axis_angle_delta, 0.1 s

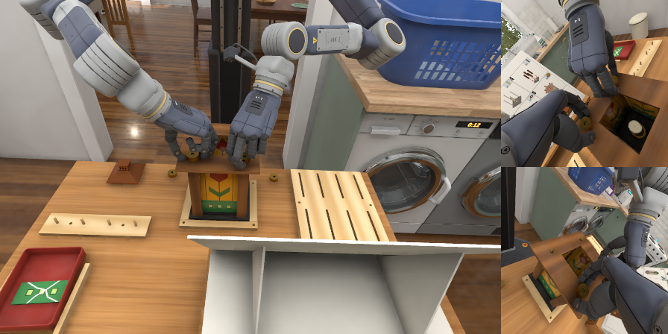R 502 -54 187, 0 0 -100, -39 92 0, 31, tips 15 24 124, 24 70 125, 6 70 125, -10 41 66, -21 39 59. L 501 56 187, -1 0 -100, -89 46 0, 30, tips 15 -24 124, 24 -69 125, 6 -70 125, -10 -40 66, -22 -39 59. Base. Camera 973 46 577, -74 4 -67, 0 100 6

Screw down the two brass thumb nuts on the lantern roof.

right position: 0.1 0.1 0.0; rotation: 0.00 0.00 1.00 26.2; gripper: 2.2; thumb: 0.0 0.5 0.0; index: 0.0 -0.4 0.0; middle: 0.0 -0.5 0.0; ring: 0.0 0.0 0.1; little: 0.0 0.0 0.0
left position: 0.1 0.1 -0.1; rotation: 0.02 -0.01 1.00 26.6; gripper: 2.1; thumb: 0.0 -0.5 0.0; index: 0.0 0.4 0.0; middle: 0.0 0.4 0.0; ring: 0.0 0.0 0.0; little: 0.0 0.0 0.0
base: 0.0 0.0 0.0
